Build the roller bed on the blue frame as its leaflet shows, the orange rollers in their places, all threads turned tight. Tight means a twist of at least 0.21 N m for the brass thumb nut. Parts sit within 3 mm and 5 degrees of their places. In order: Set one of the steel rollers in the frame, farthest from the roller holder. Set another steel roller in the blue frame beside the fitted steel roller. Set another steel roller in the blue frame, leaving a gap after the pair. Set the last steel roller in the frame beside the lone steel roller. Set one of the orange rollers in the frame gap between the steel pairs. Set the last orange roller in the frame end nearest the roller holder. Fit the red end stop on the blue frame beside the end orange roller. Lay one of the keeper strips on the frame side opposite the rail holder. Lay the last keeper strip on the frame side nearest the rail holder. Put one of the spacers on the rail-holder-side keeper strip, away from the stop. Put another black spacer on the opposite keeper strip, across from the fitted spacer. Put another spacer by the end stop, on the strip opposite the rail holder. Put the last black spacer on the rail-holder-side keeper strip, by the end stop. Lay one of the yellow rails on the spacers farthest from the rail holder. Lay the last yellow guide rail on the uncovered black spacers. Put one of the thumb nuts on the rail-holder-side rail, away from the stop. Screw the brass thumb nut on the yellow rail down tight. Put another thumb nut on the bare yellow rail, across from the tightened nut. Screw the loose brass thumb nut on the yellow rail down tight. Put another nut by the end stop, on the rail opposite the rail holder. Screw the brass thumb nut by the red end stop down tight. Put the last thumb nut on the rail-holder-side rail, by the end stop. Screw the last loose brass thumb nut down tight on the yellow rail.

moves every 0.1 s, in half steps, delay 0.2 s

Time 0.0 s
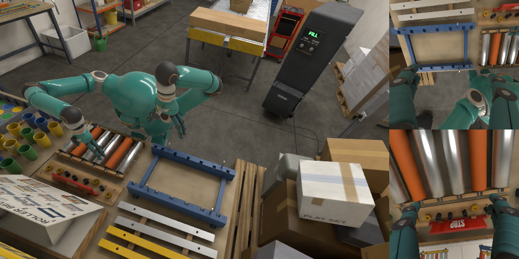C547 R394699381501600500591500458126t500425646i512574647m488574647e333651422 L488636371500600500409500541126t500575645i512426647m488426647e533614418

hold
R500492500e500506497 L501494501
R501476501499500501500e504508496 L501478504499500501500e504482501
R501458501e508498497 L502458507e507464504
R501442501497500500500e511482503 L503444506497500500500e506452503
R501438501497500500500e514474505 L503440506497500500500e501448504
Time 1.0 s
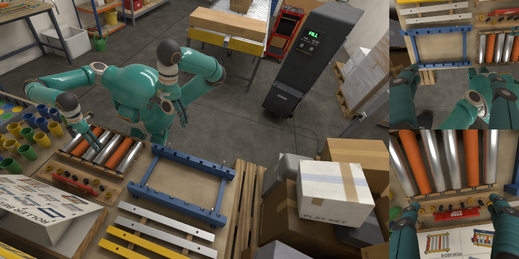C547 R394681381500600498591499458126t500425646i512574647m488574647e337645423 L489619373499600498409500541126t500575645i512426647m488426647e534599421

R500488497503500500500e520492517 L494484492503500500500e492450511
R497506497504500499500e513512507 L494502489504500499500e492474500
R497512497 L496508490
hold
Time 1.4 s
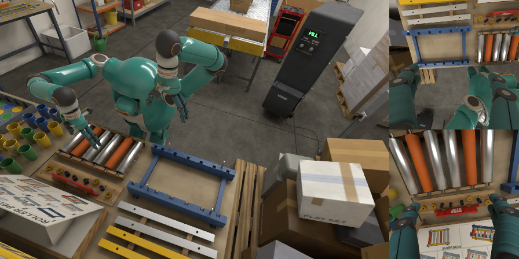C547 R394678381500600500591500458126t500425646i512574647m488574647e341642427 L488615372500600500409500541126t500575645i512426647m488426647e532589423

hold
R503494503
hold
B500502500
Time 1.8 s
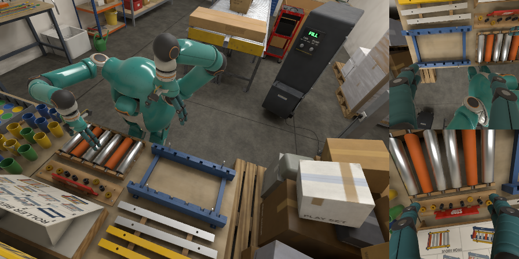C547 R394679381501600500591500458126t500425646i512574647m488574647e341644426 L488616371500600500409500541126t500575645i512426647m488426647e532590422

B500506501
B500509502
B500513502
B500516502
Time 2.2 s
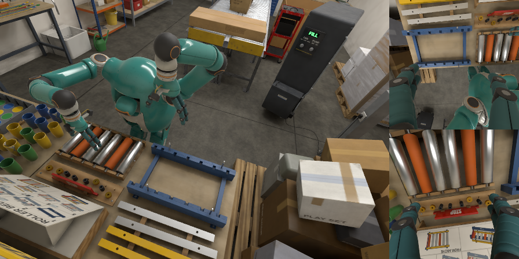C547 R396679380501600500591499458126t500425646i512574647m488574647e343644425 L490616370500600500409500541126t500575645i512426647m488426647e534590422

B500519503
B500522504
B500525504
B500528504
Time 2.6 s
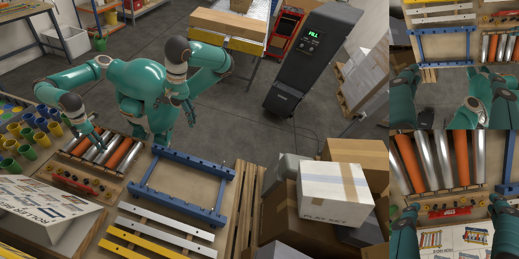C547 R404679376501600500591499459126t500425646i512574647m488574647e350644421 L498616367500600500408500540126t500575645i512426647m488426647e542590419

B500530505
B500532506
B500534506
B499536506
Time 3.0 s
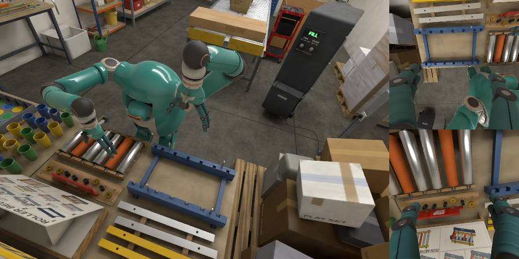C547 R417679370501600500592500460126t500425646i512574647m488574647e363644414 L512616363500600500408500539126t500575645i512426647m488426647e554590415

B499538506
B500539506
B500539506
B500539506
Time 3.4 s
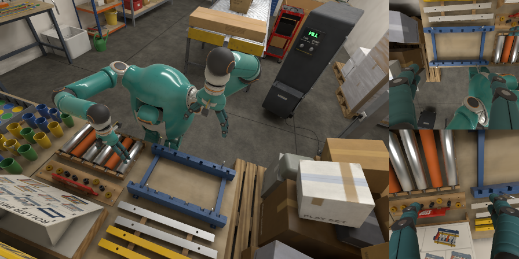C547 R434679364500600500593500462126t500425646i512574647m488574647e379644406 L529616358500600500407500537126t500575645i512426647m488426647e570590411

B500539506
B500539507
B500539507
B500538506
